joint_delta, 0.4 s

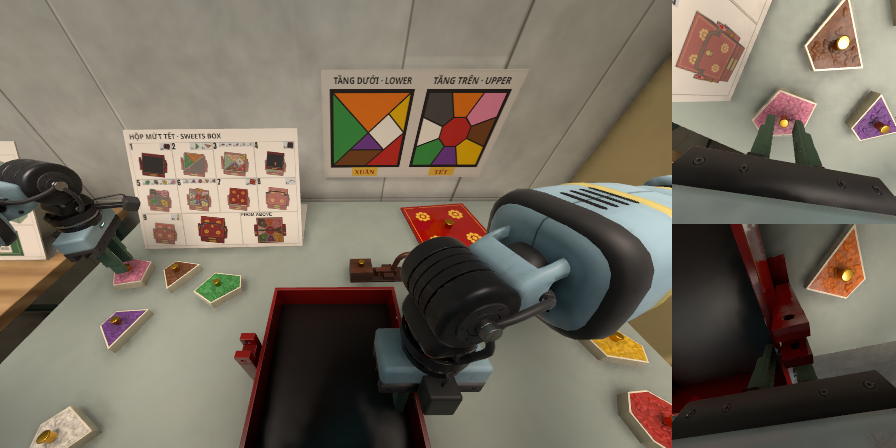R joints 133 32 -101 136 -75 77 -80, 288 -102 77, -19 0 -98, 1 -100 0, 24. L joints 127 66 -101 82 -87 85 -55, 541 485 52, 0 -1 -100, -95 -33 0, 26. Torso joints 345. Base. Head 0 41. Camera 219 0 453, 75 0 -66, 0 -100 0

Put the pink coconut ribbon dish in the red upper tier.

L485498498498496483500500 B500500500
